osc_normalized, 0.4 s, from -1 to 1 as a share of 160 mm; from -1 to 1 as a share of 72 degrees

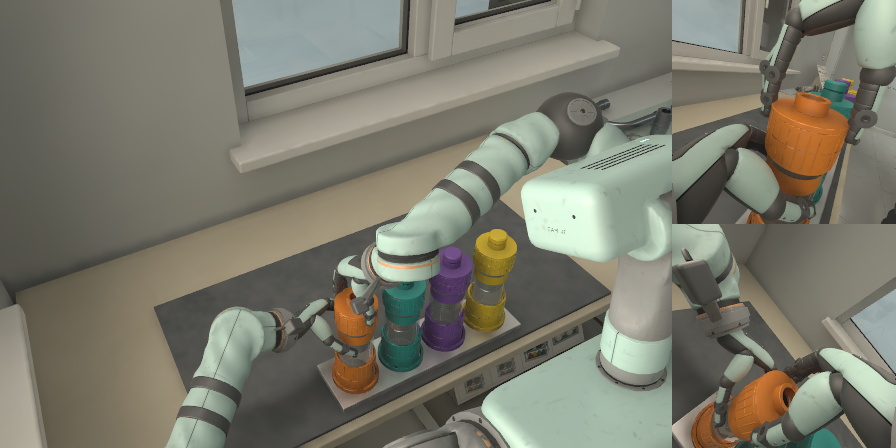R 386 151 197, -1 0 -100, 99 14 -1, 60, tips 13 4 105, 17 77 107, 3 76 105. L 388 151 124, -51 -66 -56, -79 62 0, 52, tips 13 -7 105, 18 -72 106, 4 -72 106. Base. Camera -157 447 886, 68 -34 -65, -46 -89 -3

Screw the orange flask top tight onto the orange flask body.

[0.000, -0.002, 0.000, 0.003, -0.005, -0.297, -0.11, 0.000, 0.000, 0.000, 0.004, -0.012, 0.000, 0.000, -0.019, 0.001, -0.001, 0.002, 0.000, 0.000, 0.000, 0.000, 0.07, 0.000, 0.000, 0.000, 0.000, 0.000, 0.000, 0.000, 0.000, 0.000, 0.000, 0.000, 0.000]
